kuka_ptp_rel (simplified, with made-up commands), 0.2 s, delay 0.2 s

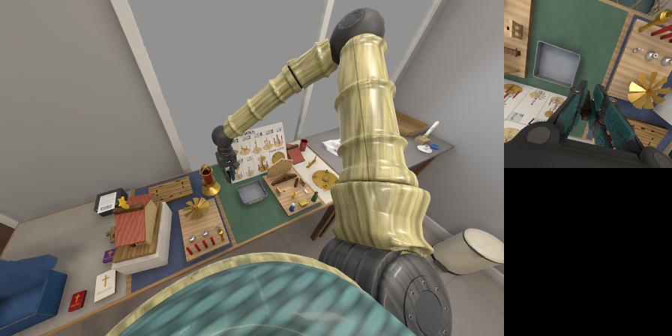R joints 126 37 32 117 -75 -49 -115, 650 -220 209, -1 -1 -100, 9 100 -1, 13. Torso joints 794. Base. Camera 120 -41 825, 60 -35 -72, -50 -86 0

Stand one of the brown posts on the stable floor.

PTP_REL {A1 -2.64, A2 -4.92, A3 3.47, A4 -4.55, A5 2.56, A6 -1.00, A7 0.87}
GRIP(0.4)
